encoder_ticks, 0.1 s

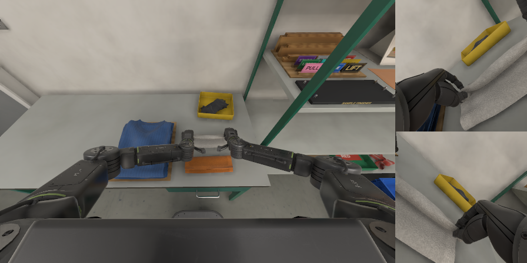R joints 43 41 -85 94 -14 -52 95, 548 -164 180, 34 1 -94, 94 1 34, 0, tips 12 28 105, 17 39 104, 4 40 106, -11 38 102, -23 40 92. L joints 48 22 -94 87 -12 -66 98, 537 37 176, 34 0 -94, -94 -1 -34, 0, tips 16 -41 102, 17 -56 105, 2 -40 106, -11 -42 103, -24 -44 92. Torso joints 803. Base. Head 0 54. Camera 126 -1 825, 58 0 -82, 0 -100 0
2534,2519,1079,3119,1888,1452,3127,0,12,28,105,17,39,104,4,40,106,-11,38,102,-23,40,92,2589,2304,984,3043,1916,1294,3167,0,16,-41,102,17,-56,105,2,-40,106,-11,-42,103,-24,-44,92,803,0,0,2048,2047,2668

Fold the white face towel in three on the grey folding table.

2535,2521,1077,3126,1903,1448,3119,0,17,63,87,16,24,96,4,28,99,-11,38,102,-23,41,92,2588,2308,983,3055,1925,1288,3163,0,18,-65,87,17,-41,100,4,-29,99,-11,-42,103,-24,-44,92,803,0,0,2048,2047,2668
